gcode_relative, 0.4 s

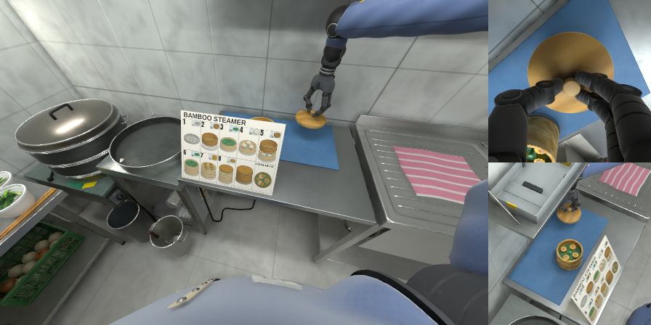R 867 -405 164, 1 0 -100, -83 -55 -1, 16, tips 0 -20 176, 15 18 178, -15 20 178. Base. Camera 135 -11 620, 66 -3 -75, -5 -100 0

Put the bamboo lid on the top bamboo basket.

G91 G1 X-16.2 Y82.6 Z32.0 A-0.2 B-0.2 C-0.1 S1.2
